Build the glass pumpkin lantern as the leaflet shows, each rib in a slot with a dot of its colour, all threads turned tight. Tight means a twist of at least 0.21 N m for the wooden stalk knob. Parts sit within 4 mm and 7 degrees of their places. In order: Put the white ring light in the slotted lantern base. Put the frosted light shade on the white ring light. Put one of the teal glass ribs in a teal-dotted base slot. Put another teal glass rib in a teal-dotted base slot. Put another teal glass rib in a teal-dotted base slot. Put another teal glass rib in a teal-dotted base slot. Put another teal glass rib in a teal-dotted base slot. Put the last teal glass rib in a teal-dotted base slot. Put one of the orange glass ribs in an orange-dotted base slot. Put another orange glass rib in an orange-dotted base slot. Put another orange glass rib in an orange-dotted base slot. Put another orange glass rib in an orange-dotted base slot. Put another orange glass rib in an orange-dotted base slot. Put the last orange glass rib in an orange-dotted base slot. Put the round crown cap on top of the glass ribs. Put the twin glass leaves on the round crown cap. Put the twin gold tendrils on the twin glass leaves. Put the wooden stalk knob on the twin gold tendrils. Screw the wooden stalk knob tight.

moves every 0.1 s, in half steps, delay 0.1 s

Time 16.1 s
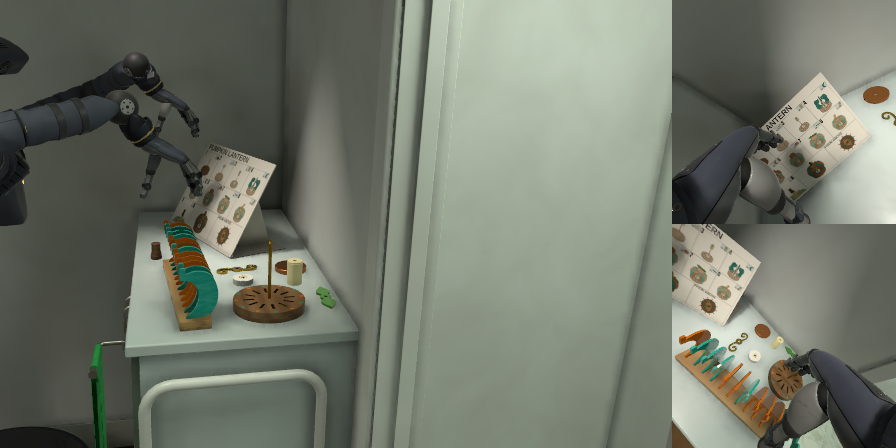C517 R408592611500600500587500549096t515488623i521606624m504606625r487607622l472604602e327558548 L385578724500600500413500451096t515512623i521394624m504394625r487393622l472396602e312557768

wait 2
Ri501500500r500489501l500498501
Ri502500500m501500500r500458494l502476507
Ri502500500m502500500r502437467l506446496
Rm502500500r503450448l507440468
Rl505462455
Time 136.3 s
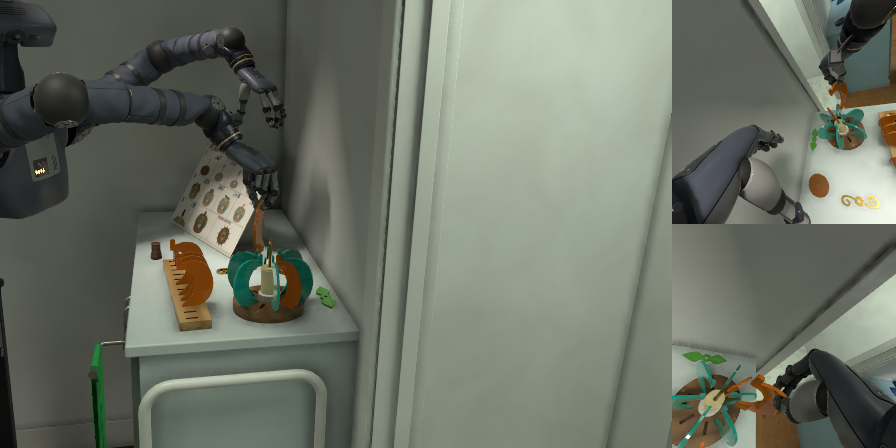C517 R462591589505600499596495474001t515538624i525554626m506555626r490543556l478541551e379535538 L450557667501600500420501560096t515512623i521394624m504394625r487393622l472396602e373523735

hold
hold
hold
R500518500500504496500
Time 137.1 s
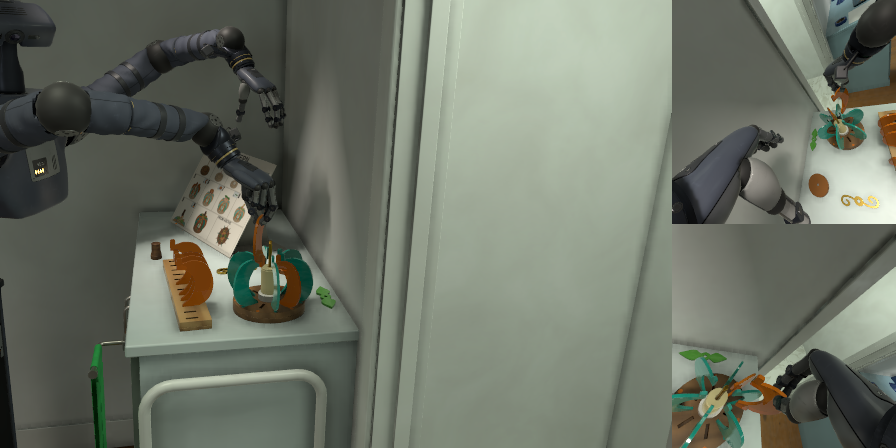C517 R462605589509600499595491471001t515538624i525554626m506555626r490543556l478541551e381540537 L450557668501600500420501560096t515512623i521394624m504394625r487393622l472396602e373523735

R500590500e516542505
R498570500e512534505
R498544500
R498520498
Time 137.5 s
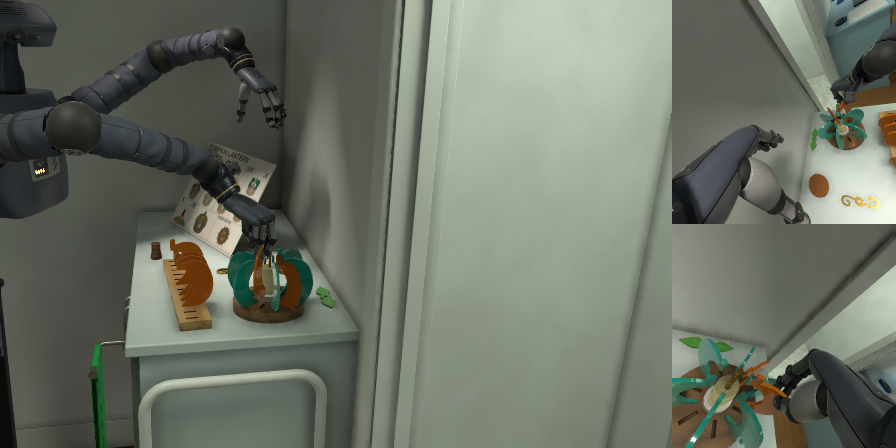C517 R462621590509600500595491471001t515538624i525554626m506555626r490543556l478541551e384548538 L450557668501600500420501560096t515512623i521394624m504394625r487393622l472396602e373524735

R500504498500502500500
hold
hold
R498506500
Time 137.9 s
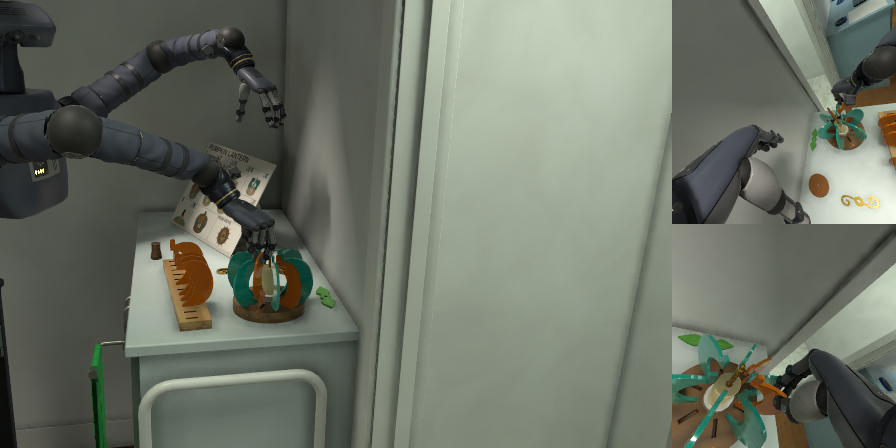C517 R462621589509600500595491470001t515538624i525554626m506555626r490543556l478541551e384548538 L450557668501600500420501560096t515512623i521394624m504394625r487393622l472396602e373524735

R498514500
R500518500
R500516500
R500518500t503512496
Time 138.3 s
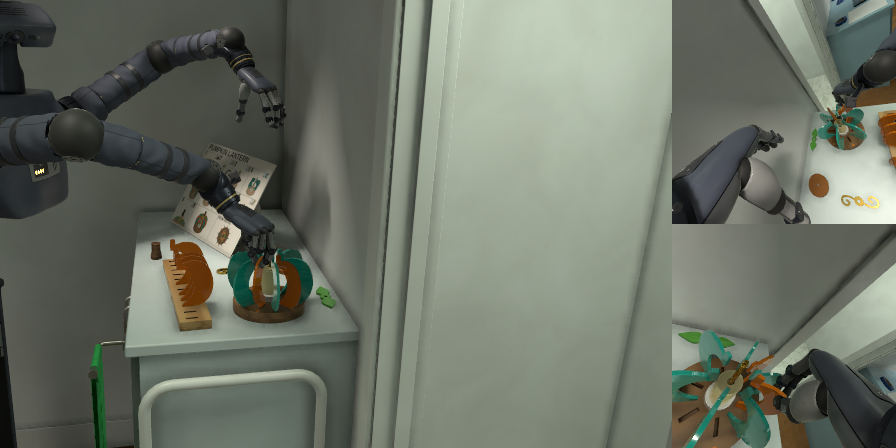C517 R462625589509600499595491470001t515538624i525554626m506555626r490543556l478541551e385550538 L450557668501600500420501560096t515512623i521394624m504394625r487393622l472396602e373524735

R498518500
R500510500
R500502500
hold
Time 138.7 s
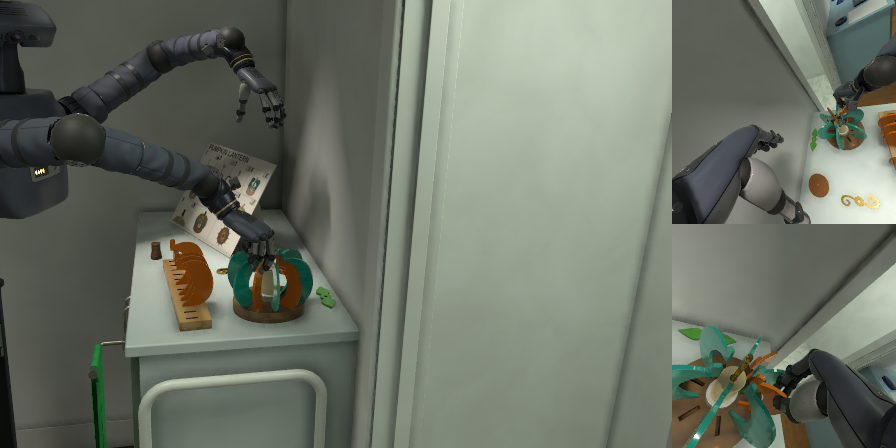C517 R462627589509600499595491470001t516538624i525554626m506555625r490543556l478541551e385552539 L450557668501600500420501560096t515512623i521394624m504394625r487393622l472396602e373524735

hold
R500500500500498500500t502509497i498494498m500495498
Rt501503499i499498499m500498499
R500498500t500499500i500501500m500501500
R498496500t500498500i500502500m500503500
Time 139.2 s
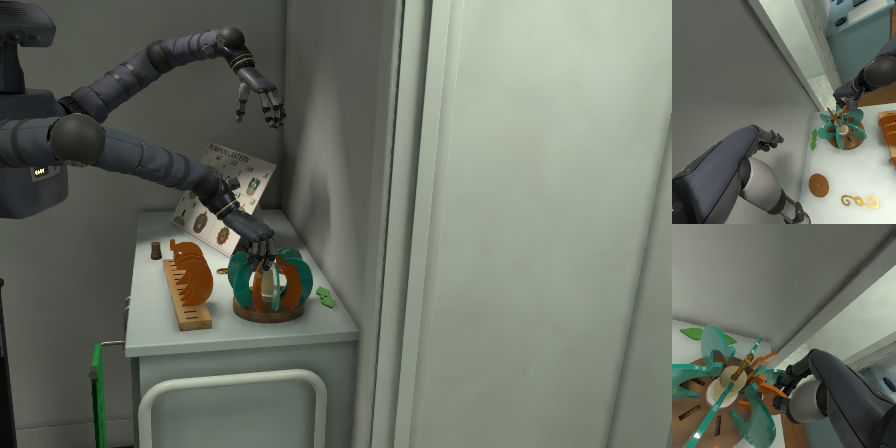C517 R462627589509600500595491471003t515537625i524554626m506555626r490543556l478541551e385552538 L450557668501600500420501560096t515512623i521394624m504394625r487393622l472396602e373524735

R498490500500502500500t500497500i500503500m500504500
R498482500t500496500i500504500m500504500
R498468500t500498500i500506500r500498504l500500503e496478500
R494458500500502500500i500504500r500499504l500499503e494470500
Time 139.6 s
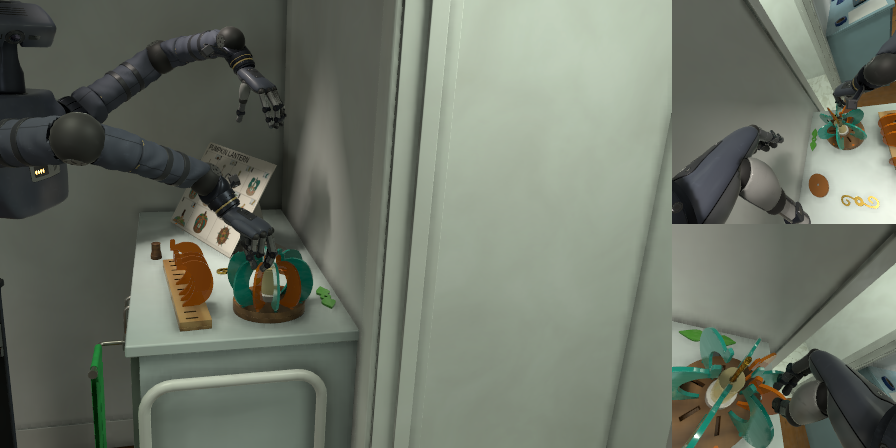C517 R462625589509600500595491470011t515533625i524558626m506559626r490543556l478541551e384549538 L450557668501600500420501560096t515512623i521394624m504394625r487393622l472396602e373524735

R480462503500512500500r500498507l501498506
R464470508500526502500l500499503
R437478513500548504500i499499500r500500503l500500503
R411484516500570504500r500500502l500500502e510476542
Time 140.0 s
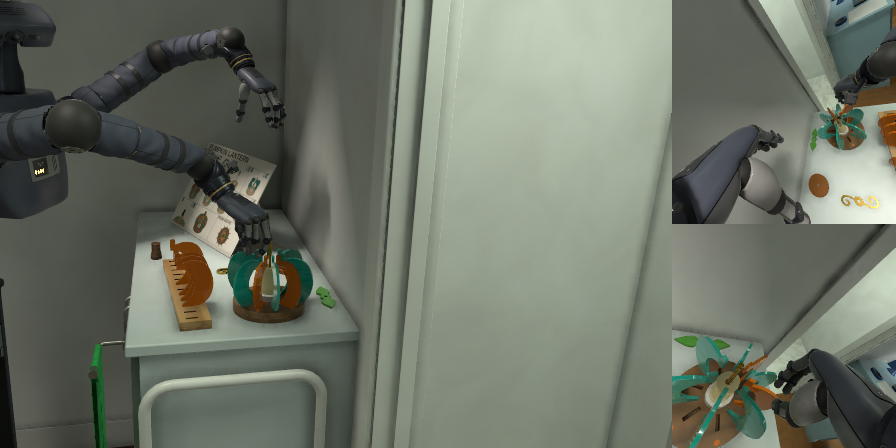C517 R456617590508600499590492456013t515533625i524561626m506560626r490540563l478540557e384544540 L450557667501600500420501560096t515512623i521394624m504394625r487393622l472396602e373523735

R397488521498580504500r500500502e515480553
R395492521498582506500e517492553
R409504516500572506500r500500501l501500501e514504541
R430518511500554504500r500500501
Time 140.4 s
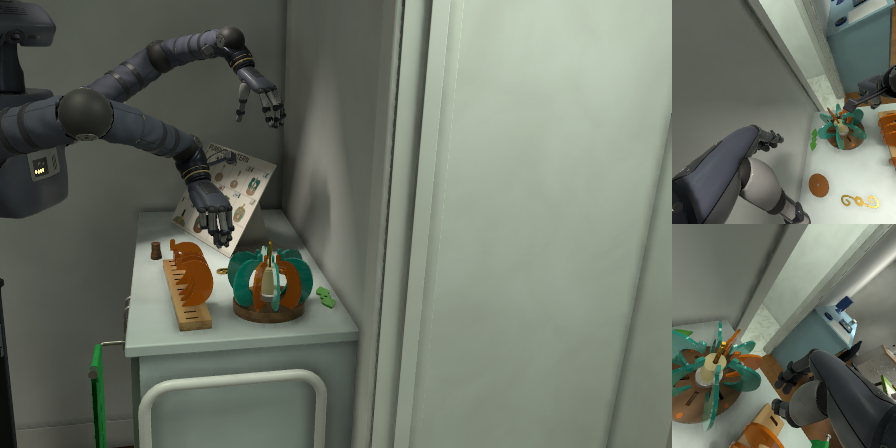C517 R434614594504600496551494414012t515533625i523560626m506560626r490540565l478540558e387542550 L450557668501600500420501560096t515512623i521394624m504394625r487393622l472396602e373523735

R460530504500530504500l500499501
R486534501500512502500
R498524500
hold
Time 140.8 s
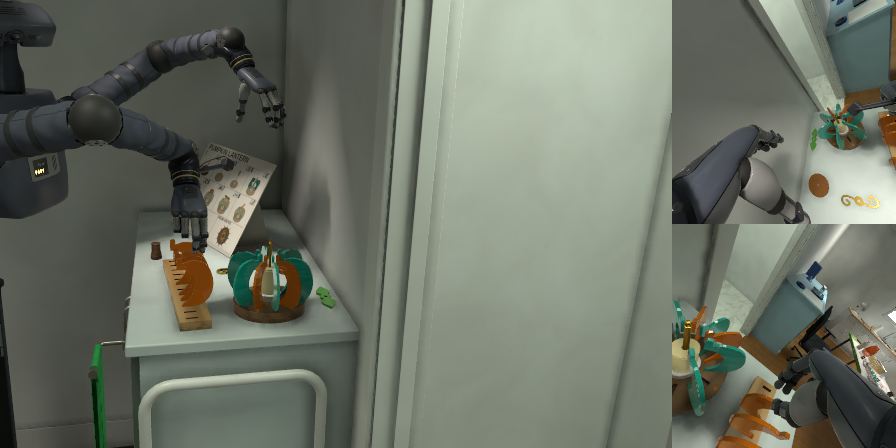C517 R426620595502600495533495406012t515533625i523560626m506560626r490540566l478539560e389546553 L450557667501600500420501560096t515512623i521394624m504394625r487393622l472396602e373523735

hold
hold
R498514500
R500530498
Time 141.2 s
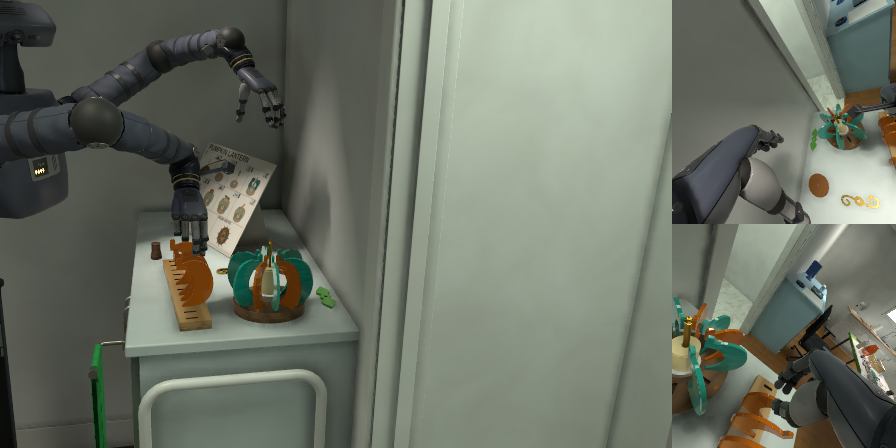C517 R426621595502600495533495406012t515533625i523560626m506560626r490540566l478539560e389547553 L450557668501600500420501560096t515512623i521394624m504394625r487393622l472396602e373523735

R500536498
R500530500
R500518500
hold
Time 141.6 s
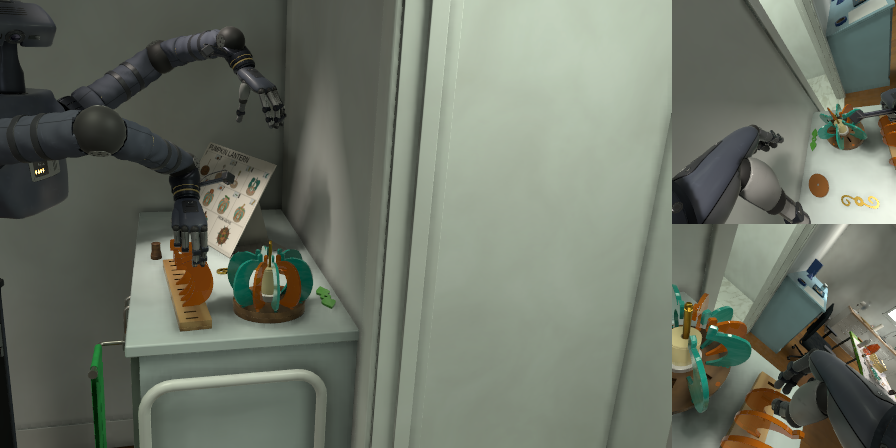C517 R426628595502600495533495406012t515533625i523560626m506560626r490540566l478539560e390551553 L450557668501600500420501560096t515512623i521394624m504394625r487393622l472396602e373523735

hold
hold
hold
R500500500t500506500i500493500m500494500
hold
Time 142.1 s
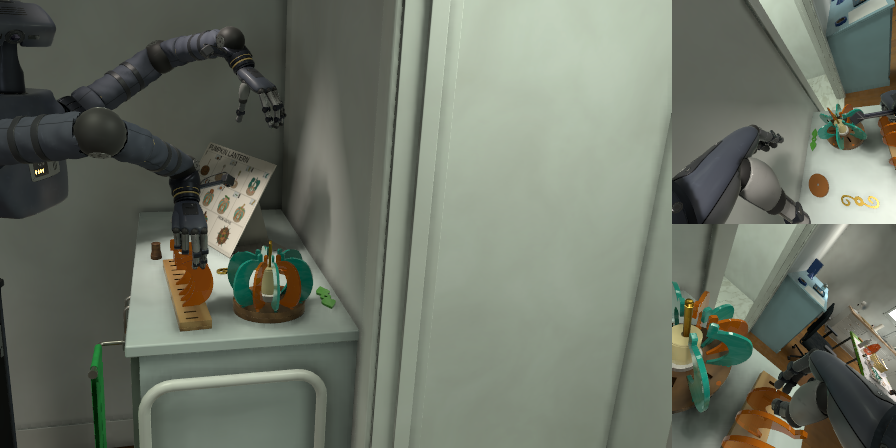C517 R426628595502600495533495406010t515534625i523559626m506559626r490540566l478539560e390551553 L450557668501600500420501560096t515512623i521394624m504394625r487393622l472396602e373523735

Rt500506500i500492499m500494500
Rt500502499i500496499m500499499
Rt500507497i499495498m500498498r500500499l501500499
Rt501512496i499494498m500496498r500500497l501501498
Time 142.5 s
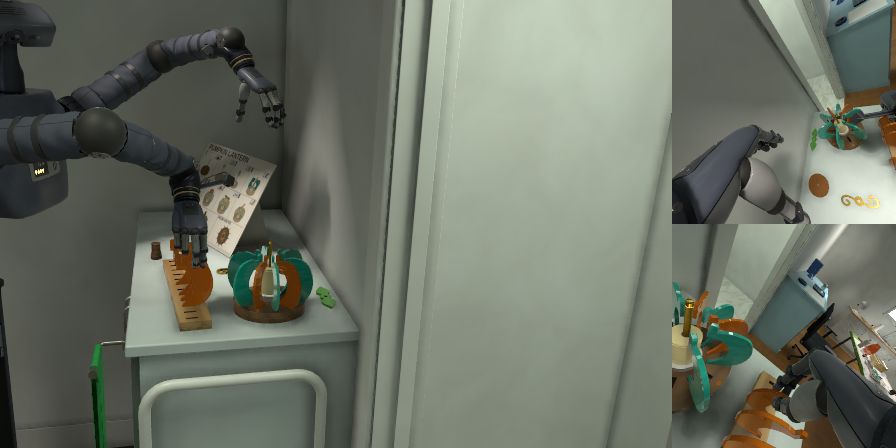C517 R426628595502600495533495406003t515536625i524554626m506555625r490540566l478539559e390551553 L450557668501600500420501560096t515512623i521394624m504394625r487393622l472396602e373523735

R500498500t501514495i499494497m500494497l501501497
R500488500r500500497
R498476500i498493497r500500497l500500498
R498468500t501512496r500500497l500500498
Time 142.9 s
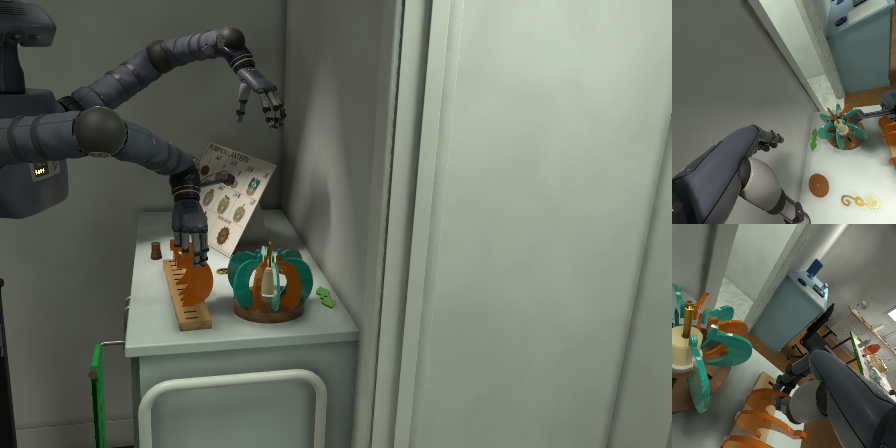C517 R426626595502600495533495406001t515538624i525554626m507555625r490540562l479540556e389550553 L450557668501600500420501560096t515512623i521394624m504394625r487393622l472396602e373523735

R500460500r500500497l500500498e494474498
R502440500500494500500e488458493
R504416502500484500500t502512496r500501497l500501498e481448485
R508408504500462500500e475444473
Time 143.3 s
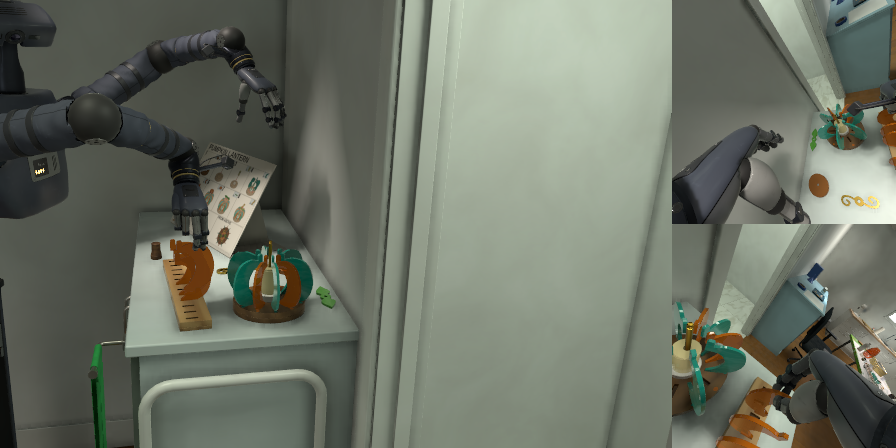C517 R427613595502600495538495408001t515538624i524554626m507555625r490541559l479540554e387541551 L450557668501600500420501560096t515512623i521394624m504394625r487393622l472396602e373524735

R512412503500440500500e468448460
R516434503500426500500r500501498l500501498e465462446
R520460505500416500500e465482438
R522474505500412500500e465498432
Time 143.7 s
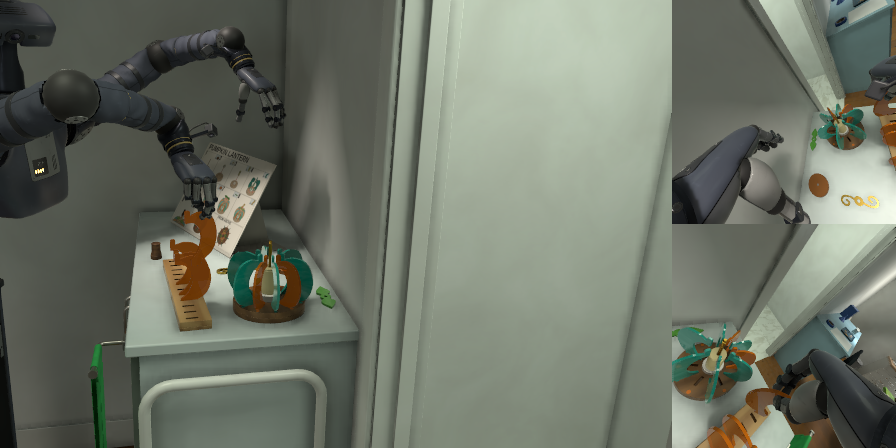C517 R431598597504600497580495441001t515538624i524554626m507555625r490542556l478541551e379533540 L450557668501600500420501560096t515512623i521394624m504394625r487393622l472396602e373523735

R522480505500412500500r499501499e464510428
R522482507500412500500e467518430
R522484507502412500500e469524437
R522484505502414500500e471528445
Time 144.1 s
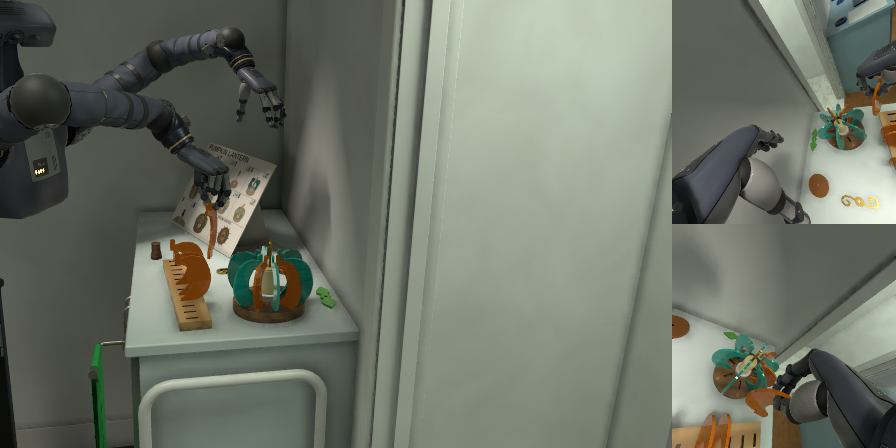C517 R436594598505600499600495504001t515538624i524554626m507555625r490543556l478542551e372536525 L450557668501600500420501560096t515512623i521394624m504394625r487393622l472396602e373523735

R520484505502416500500e480530459
R520484505502420500500
R522486505502426500500
R522486507502426500500e520558499
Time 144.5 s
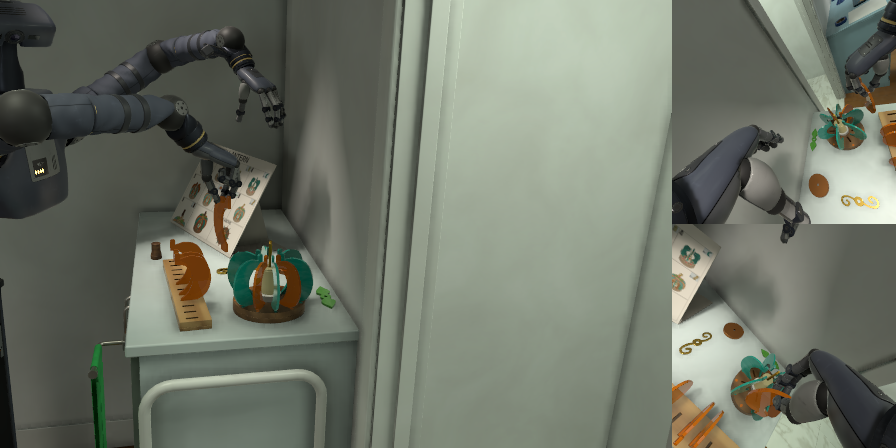C517 R440590600504600502579495561001t515538624i524554626m507555625r490543556l478542551e370543520 L450557667501600500420501560096t515512623i521394624m504394625r487393622l472396602e373523735

R522484507502422500500e535582514
R520486505502418500500e542570534
R522486505500414500500e547544558
R522488507500414500500e552522580
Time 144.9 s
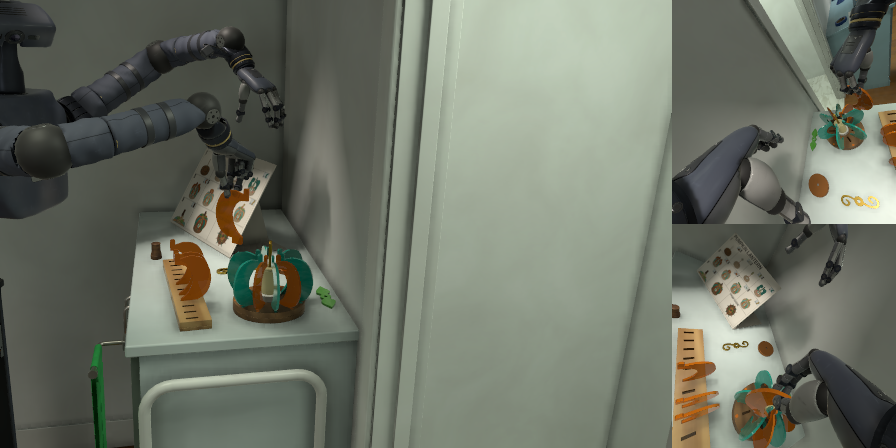C517 R445586601501600505529495596001t515538624i524554626m507555625r490543556l478542551e379557527 L450557667501600500420501560096t515512623i521394624m504394625r487393622l472396602e373523735

R520498509500418500500e553510596
R516510507500430498500e545502592
R510524506500454498500
R506528502498476500500
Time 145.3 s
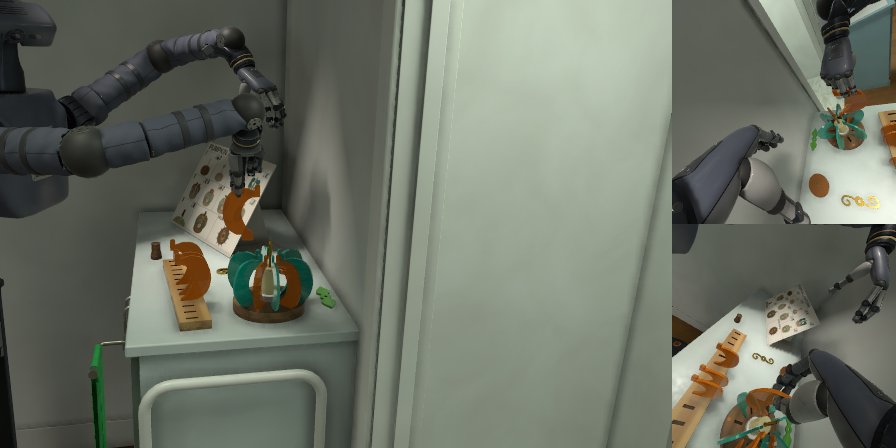C517 R449589603499600506479494598001t515538624i524554626m507555625r490543556l478542551e388558545 L450557668501600500420501560096t515512623i521394624m504394625r487393622l472396602e373523735

R502516498498490500500t503512496
hold
hold
hold
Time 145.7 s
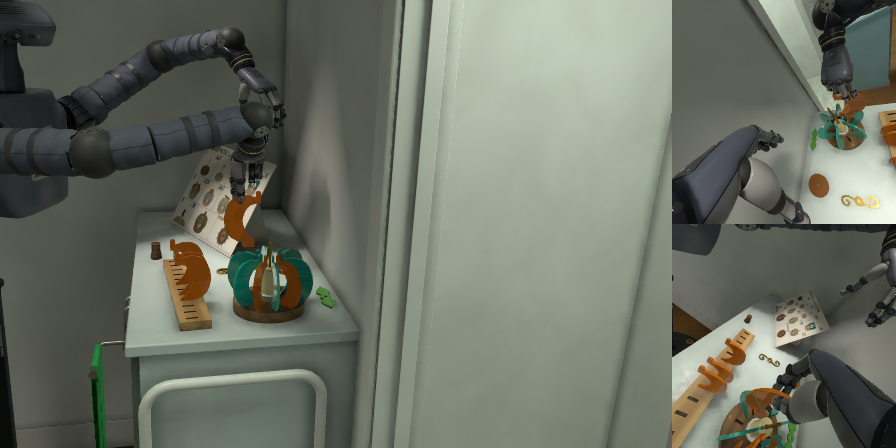C517 R449591602498600505474494596001t516538624i524554626m507555625r490543556l478542551e389559547 L450557667501600500420501560096t515512623i521394624m504394625r487393622l472396602e373523735

hold
R500518500500502498500
R498540498
R498566498502502498500
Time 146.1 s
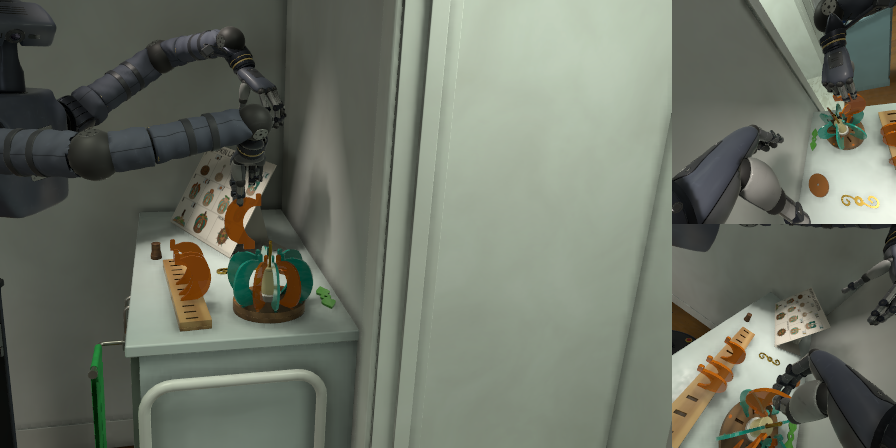C517 R449595602499600505475495597001t516538624i524554626m507555625r490543556l478542551e389562546 L450557668501600500420501560096t515512623i521394624m504394625r487393622l472396602e373523735

R500586498
R500594500e494544490
R500588500
R500568500
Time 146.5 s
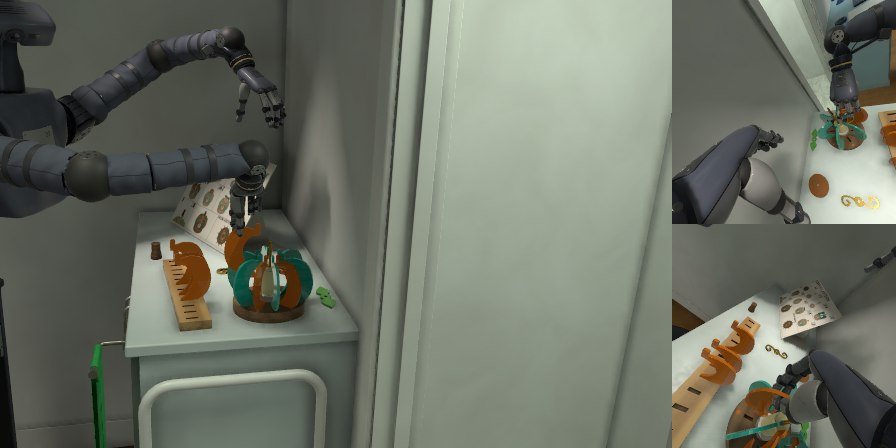C517 R449615602500600506476494597001t516538624i524554626m507555625r490543556l478542551e388572544 L450557667501600500420501560096t515512623i521394624m504394625r487393622l472396602e373523736

R498546500
R498520500
hold
R500498500
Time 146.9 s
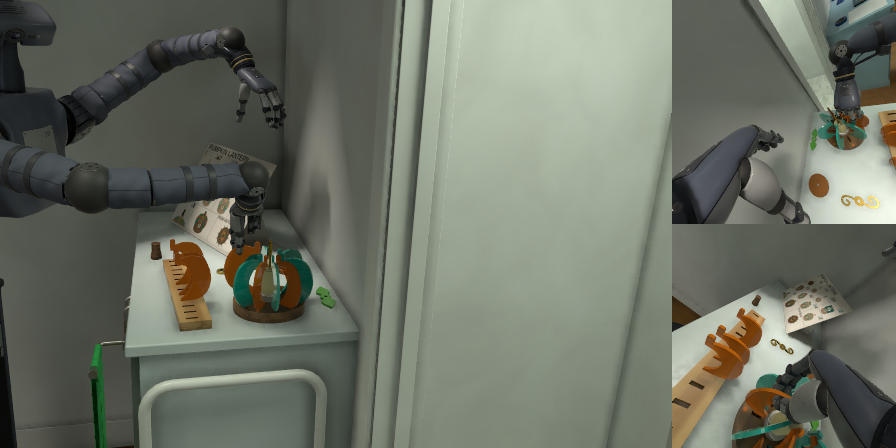C517 R449621602500600506476494597001t516538624i524554626m507555625r490543556l478542551e388575544 L450557668501600500420501560096t515512623i521394624m504394625r487393622l472396602e373523736

hold
R500500500
R500506498
R500514498
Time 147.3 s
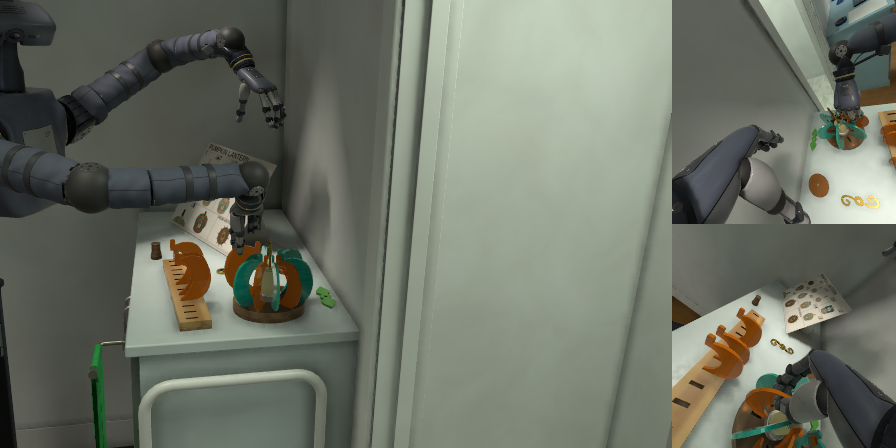C517 R449622602500600506476494597001t516538624i524554626m507555625r490543556l478542551e388576544 L450557668501600500420501560096t515512623i521394624m504394625r487393622l472396602e373523736

R500518498
R500518500
R498518502500500498500
R498516502
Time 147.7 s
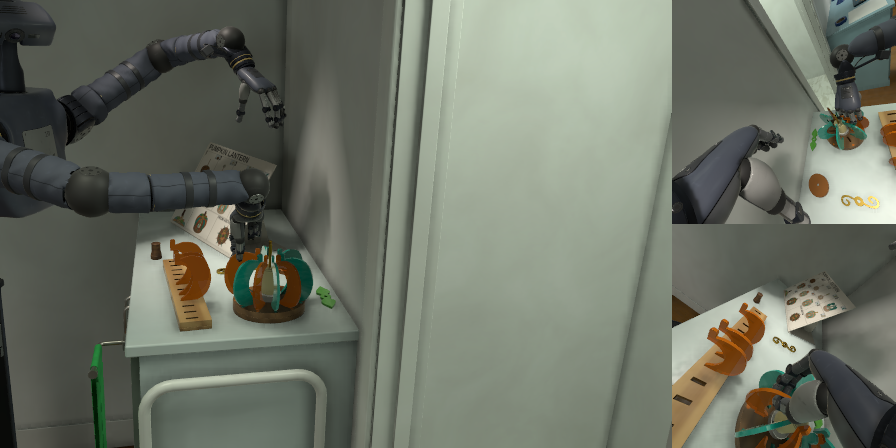C517 R449626602500600506476494597001t516538624i524554626m507555625r490543556l478542551e387578544 L450557668501600500420501560096t515512623i521394624m504394625r487393622l472396602e373523736

R498510500
hold
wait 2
Rt501507498i499497499m499497499
Rt501500500i500499500m500499500
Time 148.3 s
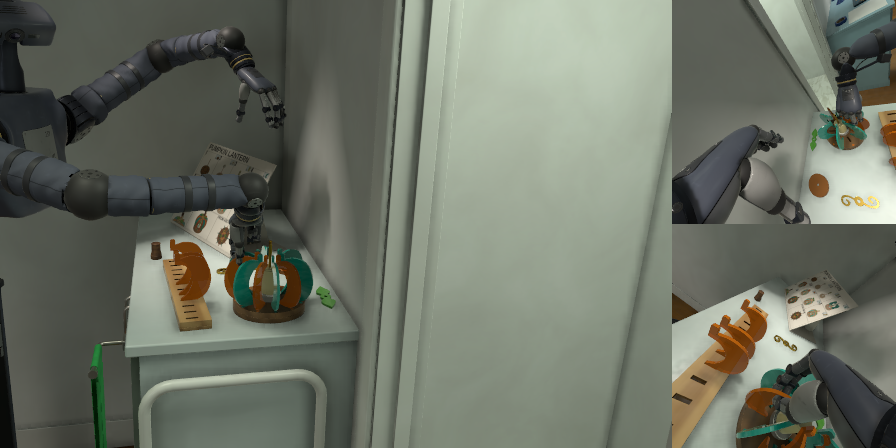C517 R449627602501600506476494597001t516538624i524554626m507555625r490543556l478542551e387579544 L450557668501600500420501560096t515512623i521394624m504394625r487393622l472396602e373523736

R500498500t500498500i500501500m500502500
R500496500t500497500i500503500m500503500
R500490500t500497500i500504500m500504500
R500482500t500497500i500504500
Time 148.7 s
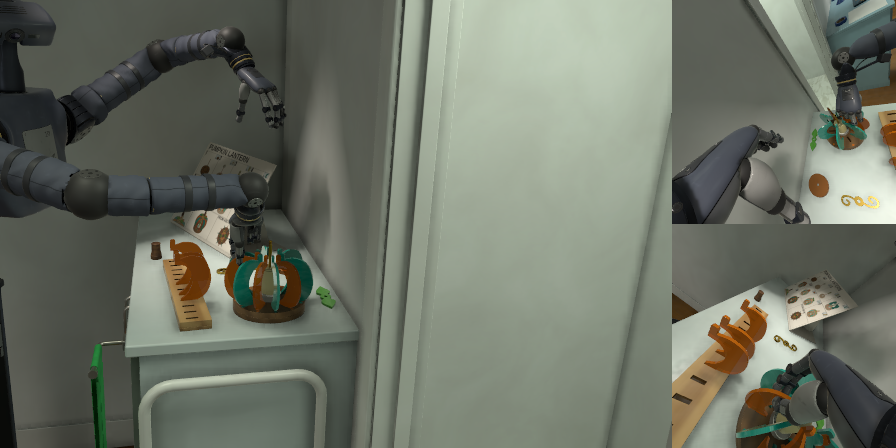C517 R449627602501600506476494597007t516535625i524556626m507557625r490543556l478542551e387578544 L450557668501600500420501560096t515512623i521394624m504394625r487393622l472396602e373523736

R500468498t500499500i500504500m500502500r500500503l501498502
R500456496500504500500r500499504l501498505
R496462496500516500500t499500500r500498507l500499504e493476470
R490476498500532500500r500499504l500499503
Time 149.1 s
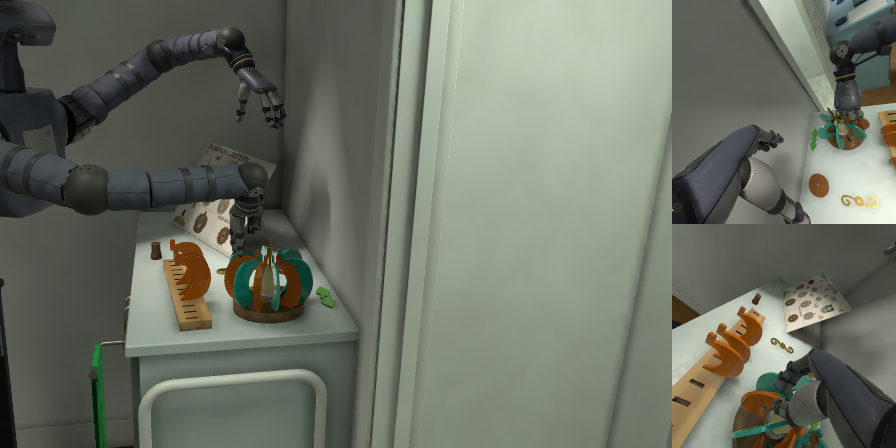C517 R449619602501600506479494598012t516533625i524561626m507560625r490542559l479540554e386574541 L450557668501600500420501560096t515512623i521394624m504394625r487393622l472396602e373523735

R482486499500556500500r500500503l500500502
R476492499500574500500r500500502
R476494501500578500500r500500502l501500502
R476494503502576502500r500500502e463462444
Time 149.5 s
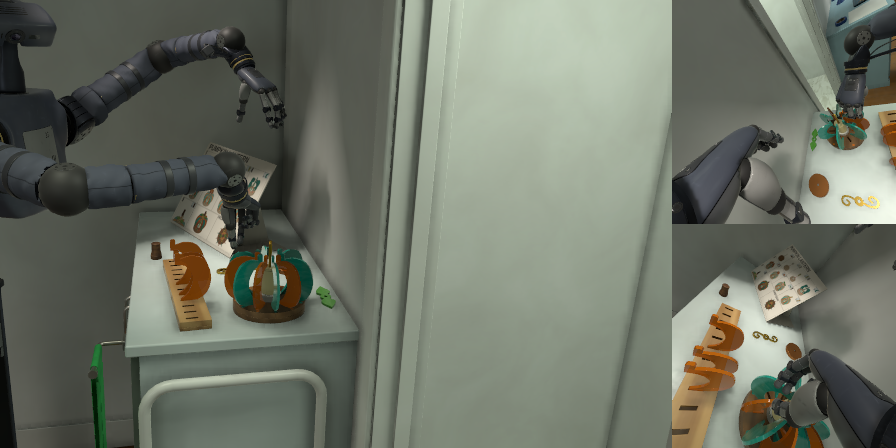C517 R445617601503600504524495597012t515533625i524561626m507560625r490541564l478540557e378571525 L450557667501600500420501560096t515512623i521394624m504394625r487393622l472396602e373523735

R478494505502572502500r500500502l500500502
R478496505500568500500l500500502
R478496503500568500500r500499501e489482487
R480496503502570502500e500492500
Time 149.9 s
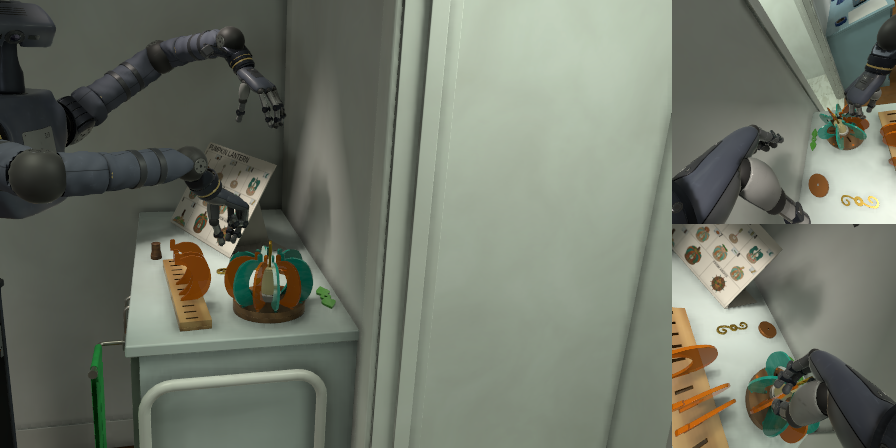C517 R440616602505600502570495571012t515533625i524561626m507560625r490541566l478539560e374563519 L450557668501600500420501560096t515512623i521394624m504394625r487393622l472396602e373523735

R480496501502572500500
R480494501500578500500
R478494503500584500500
R476494505500588500500e539492556
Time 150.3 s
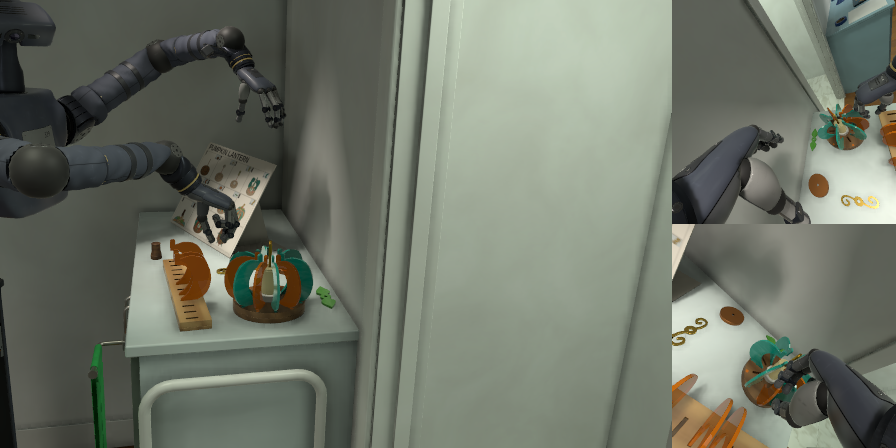C517 R435615602505600500598495521012t515533625i524561626m507560625r490540566l478539560e377562523 L450557667501600500420501560096t515512623i521394624m504394625r487393622l472396602e373523735

R476496505500588500500e543492570
R476494503500588500500e542496574
R474496503500588502500e538484578
R474498503498588502500e532456585
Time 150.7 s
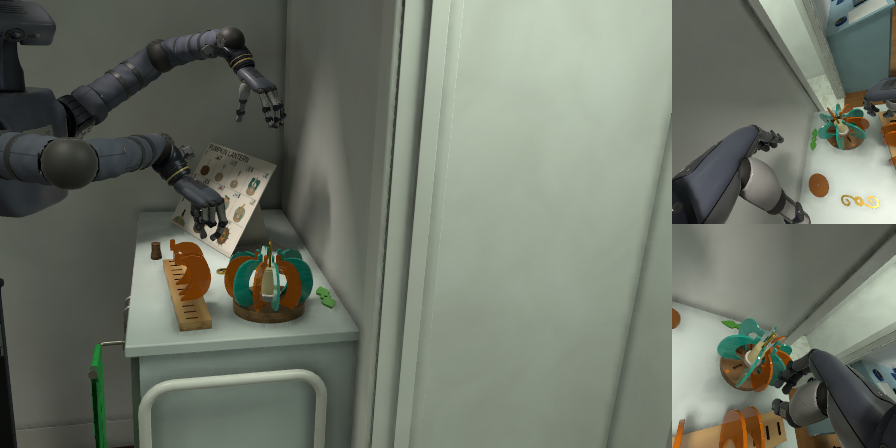C517 R430614603505600498590495456012t515533625i524561626m507560625r490540566l478539560e386560538 L450557668501600500420501560096t515512623i521394624m504394625r487393622l472396602e373524735

R474498503498588502500e524438587
R476506503498582502500e516442579
R480518501498570502500e509454568
R488528501500548502500e506480546
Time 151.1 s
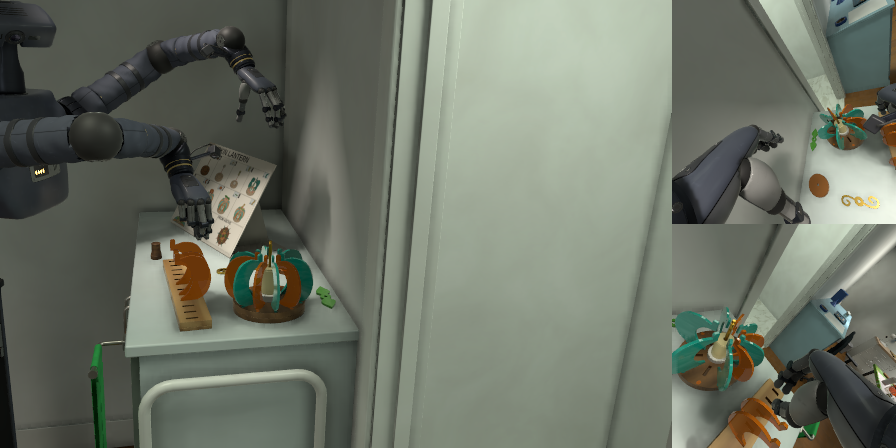C517 R425615603503600495547494412012t515533625i524561626m507560625r490540566l478539560e390549555 L450557668501600500420501560096t515512623i521394624m504394625r487393622l472396602e373523735

R496534500e505504522
R498528498500504502500
hold
hold
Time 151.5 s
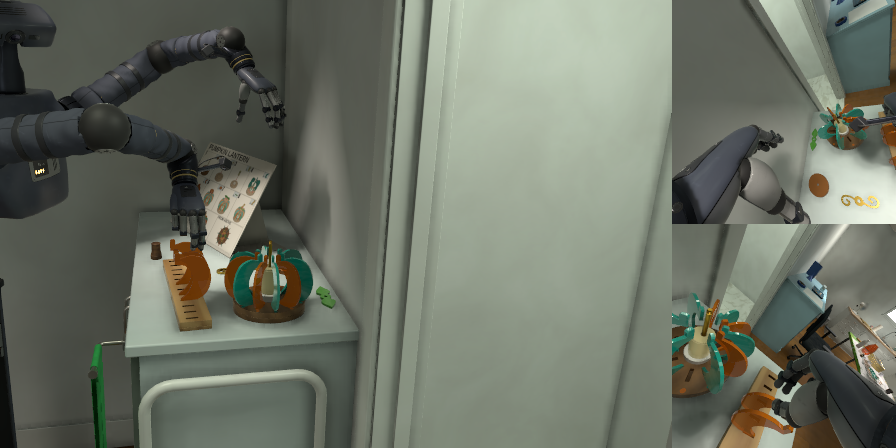C517 R424621603502600495533495406012t515533625i524561626m507560625r490540566l478539560e390550558 L450557668501600500420501560096t515512623i521394624m504394625r487393622l472396602e373524735

hold
hold
R500502500
R502516498
